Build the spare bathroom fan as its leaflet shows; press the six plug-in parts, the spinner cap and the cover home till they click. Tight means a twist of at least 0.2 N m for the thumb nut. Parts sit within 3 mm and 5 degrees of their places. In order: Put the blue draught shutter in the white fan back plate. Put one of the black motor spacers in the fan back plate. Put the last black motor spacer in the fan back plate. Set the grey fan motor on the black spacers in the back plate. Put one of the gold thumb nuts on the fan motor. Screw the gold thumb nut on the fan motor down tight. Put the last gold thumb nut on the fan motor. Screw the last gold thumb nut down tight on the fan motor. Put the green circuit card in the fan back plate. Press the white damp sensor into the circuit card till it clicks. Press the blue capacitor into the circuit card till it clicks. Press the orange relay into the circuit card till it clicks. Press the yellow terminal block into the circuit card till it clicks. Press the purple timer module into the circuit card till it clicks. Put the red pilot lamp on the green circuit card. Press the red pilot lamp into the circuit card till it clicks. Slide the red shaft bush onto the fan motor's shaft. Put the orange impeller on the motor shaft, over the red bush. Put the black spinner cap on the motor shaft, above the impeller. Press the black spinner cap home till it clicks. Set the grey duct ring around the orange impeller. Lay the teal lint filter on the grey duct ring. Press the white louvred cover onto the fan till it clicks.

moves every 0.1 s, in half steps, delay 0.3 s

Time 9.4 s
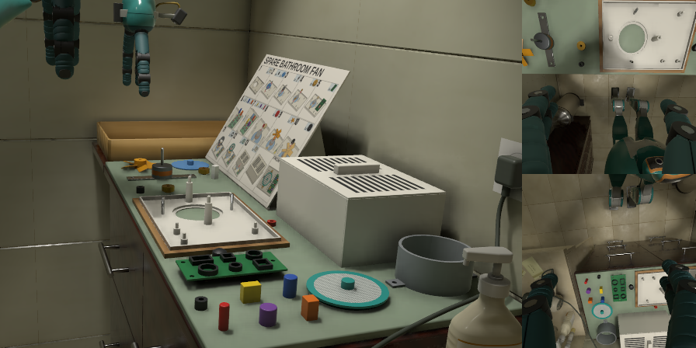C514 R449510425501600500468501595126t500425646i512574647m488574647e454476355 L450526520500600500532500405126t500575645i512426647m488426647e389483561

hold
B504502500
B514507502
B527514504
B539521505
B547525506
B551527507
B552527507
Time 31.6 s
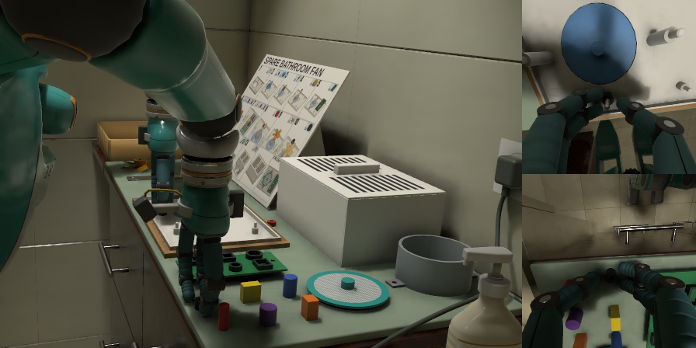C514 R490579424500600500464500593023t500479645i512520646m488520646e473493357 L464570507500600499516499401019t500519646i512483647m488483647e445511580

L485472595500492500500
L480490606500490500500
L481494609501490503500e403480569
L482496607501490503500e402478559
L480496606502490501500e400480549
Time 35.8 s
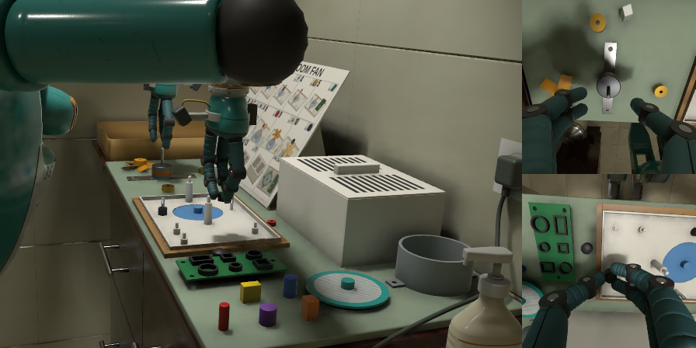C514 R493561485500600499453501588005t500488645i512510646m488510646e505502412 L453561572499600499537500407054t500536646i512465647m488465647e389495610

R505514604501494498500
R504514597501494498500
R503520571
R503522539503496499500
R503516515
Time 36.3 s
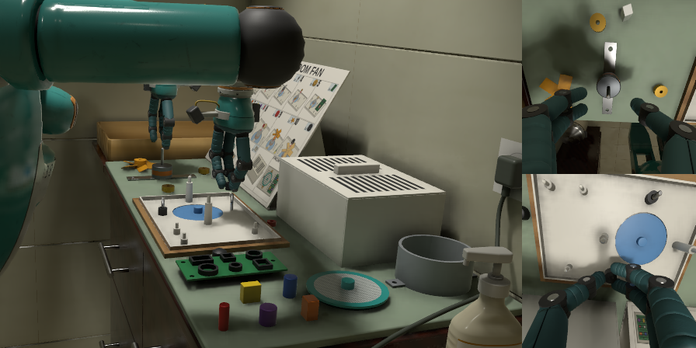C514 R494564511500600499447501585005t500488645i512510646m488510646e503505439 L453561572499600499537499407054t500536646i512465647m488465647e389495610

hold
hold
hold
R500500500
R499502502
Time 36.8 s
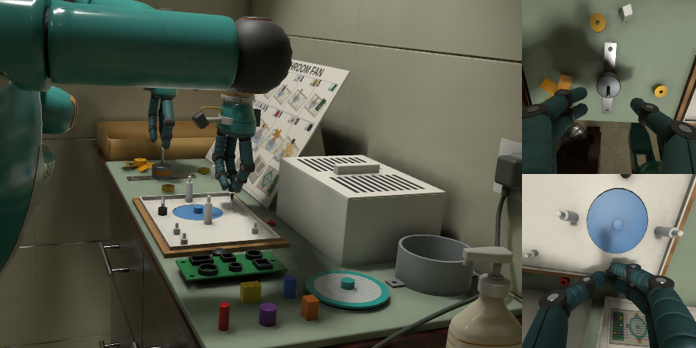C514 R495568519501600500446500584005t500488645i512510646m488510646e502507444 L453561572499600499537499407054t500536646i512465647m488465647e389495610

R499504502
R500504500498500499500
R500506500
R500508500
R500510500
R500510500
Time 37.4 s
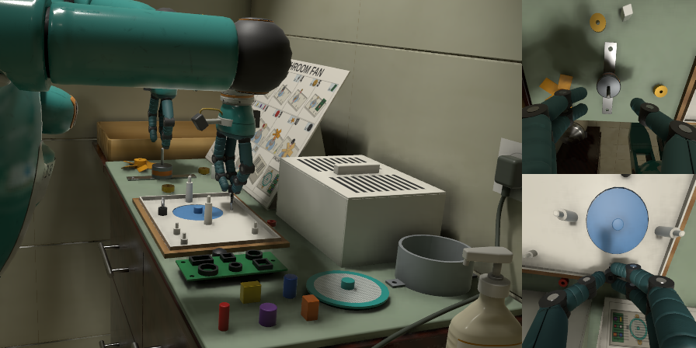C514 R495569519501600500446501584005t500488645i512510646m488510646e502508445 L453561572499600499537499407054t500536646i512465647m488465647e389495610

R500512500
R500512500
R500512500
R500512500
R500512500
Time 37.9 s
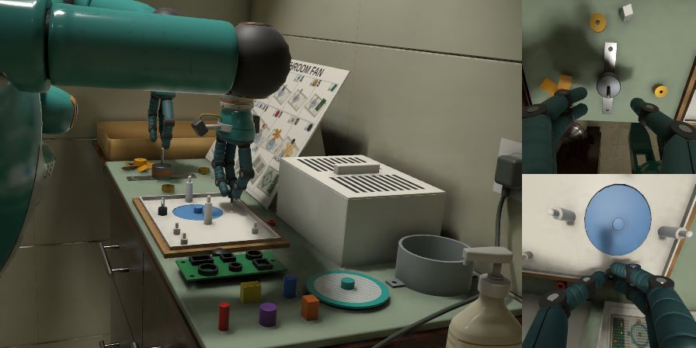C514 R495572519501600500446501584005t500488645i512510646m488510646e501509445 L453561572499600499537499407054t500536646i512465647m488465647e389495610

R500510500
R500510500
R500512500
R500512500
R500510500
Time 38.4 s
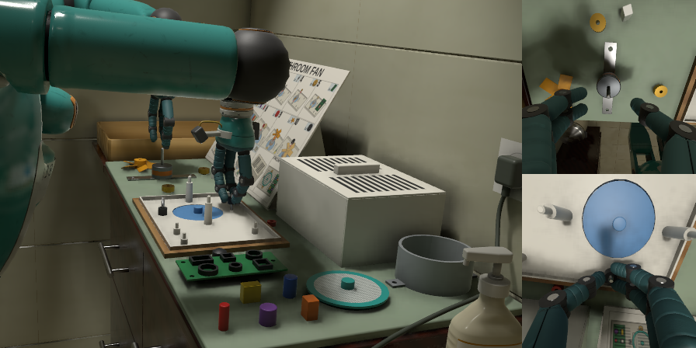C514 R495575519501600500446501584005t500488645i512510646m488510646e501511445 L453561572499600499537499407054t500536646i512465647m488465647e389495610

R500508500i500495498m500496499
hold
hold
hold
Rt500503499i500498499m500498499 L500522500
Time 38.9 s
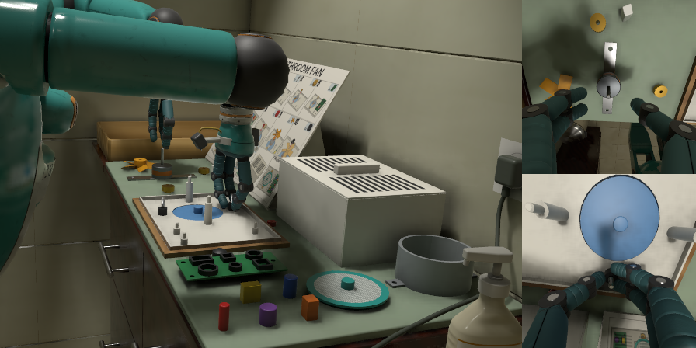C514 R495577519501600500446501584005t500488645i512510646m488510646e501512445 L453561572499600499537499407054t500536646i512465647m488465647e389495610

Rt500501500i500500501m500500499 L500544500
Rt500498500i500502500m500502500 L500558500
Rt500497500i500503500m500503500 L500560500501500498500
Rt500496500i500504499m500504500 L499552502
R500496500t500496500i500504500m500504500 L500536500
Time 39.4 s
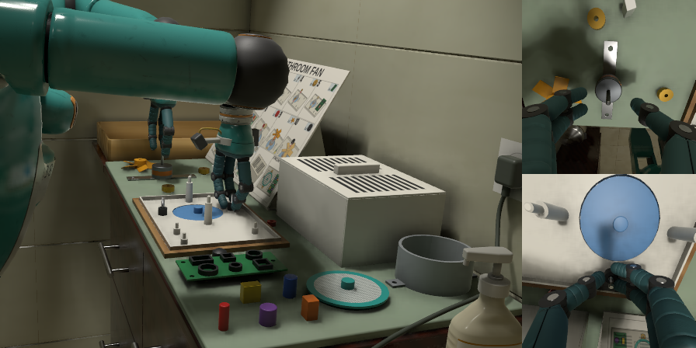C514 R495577519501600500446501584008t500486645i512511647m488512646e501512445 L453570572499600499537499407054t500536646i512465647m488465647e390498610

R500474500t500498500i500505500m500504500e503480499 L500518500
R500450496t500498500m500503500e503466495
R503430479500502500500e509458477
R507426456500504500500e512458456 L500500500
R512456426499508502500e516476428
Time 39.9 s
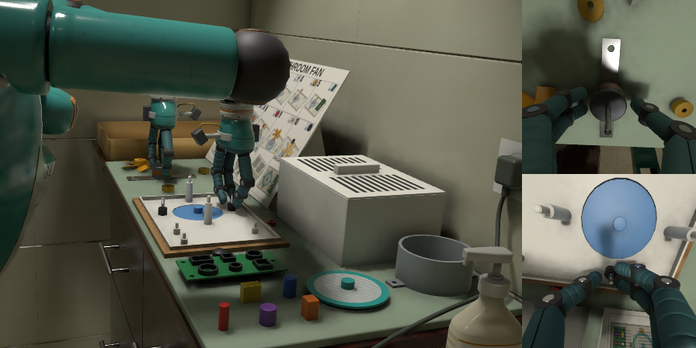C514 R495572519501600500446501584017t500482645i512516646m488516646e502509444 L453577572500600499537499407054t500536646i512465647m488465647e391502611

R515484405499510502500e515488410
R515508393499510502500e511500396
R515510393500508500500e505500392
R516512396500508500500e496500394
R515514393499510502500e488498392
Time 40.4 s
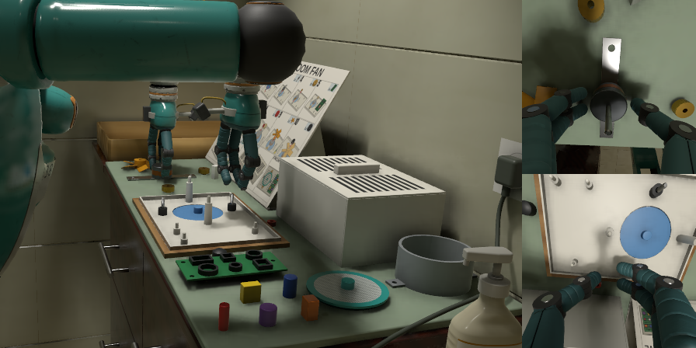C514 R498563496501600500452500588019t500482645i512517647m488517646e505503424 L453577572500600499537499407054t500536646i512465647m488465647e391502611

R516512392499510502500
R515512393499510502500
R516514396499510502500
R515514405498508499500
R511518428498506499500
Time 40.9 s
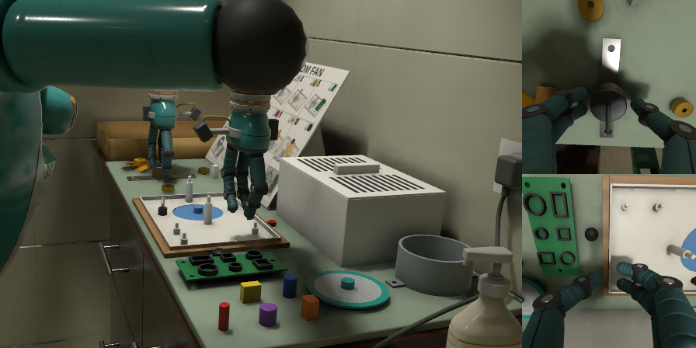C514 R502566470500600500459500591019t500482645i512517647m488517646e501502395 L453577572500600499537499407054t500536646i512465647m488465647e391502611

R508520458
R504516481
hold
hold
hold
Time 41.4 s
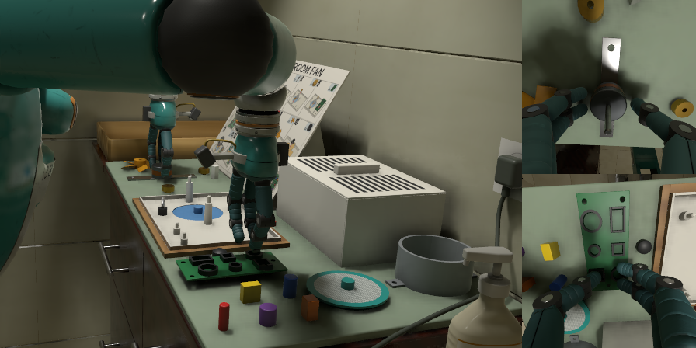C514 R504570454501600500463500593019t500481645i512517647m488517646e495502380 L453577572500600499537499407054t500536646i512465647m488465647e391502611

Rt500491500i500509500m500509500 Lt500495500i500505500m500505500
Rt500483500i500517500m500518500
Rt500476500i500524500m500525500 Lt500495500i500505500m500505500
Rt500477500i500523500m500523500 Lt500495500i500506500m500506500
Lt500495500i500506500m500506500
Lt500495500i500506500m500506500
